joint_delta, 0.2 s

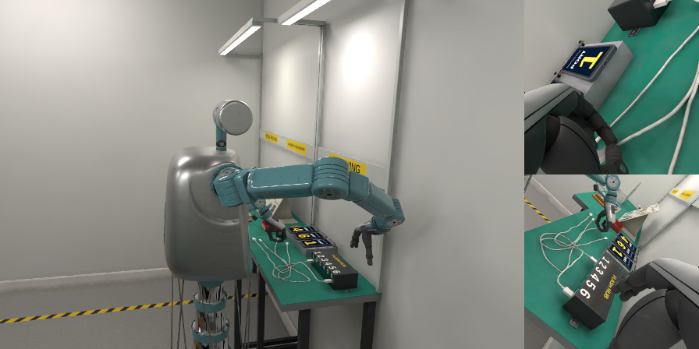R joints -65 136 41 81 165 -53 -95, 488 -231 211, 0 12 -99, 1 99 12, 96, tips 15 -12 123, 21 106 124, 4 106 125. L joints -10 24 20 109 -132 71 147, 367 370 21, 0 -2 -100, -92 39 -1, 0, tips 18 -39 105, 19 -53 108, 7 -44 66. Torso joints 403. Base. Camera -129 -1305 706, 23 95 -19, 97 -23 2

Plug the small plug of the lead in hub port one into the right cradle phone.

L521527476472568520432500t501491496i502508495m500500497 B500500500
